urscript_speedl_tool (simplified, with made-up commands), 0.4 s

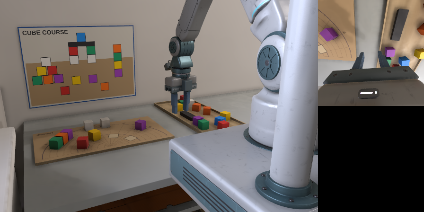R 75 305 978, 0 100 1, 82 0 57, 41. Base. Camera 382, 0 29 96, 100 1 0

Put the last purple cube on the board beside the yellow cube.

speedl(in_tool([-0.036, 0.155, 0.032, -0.01, -0.02, 0.10]), a=5)
rq_move(160)
set_base([0.000, 0.000, 0.000])
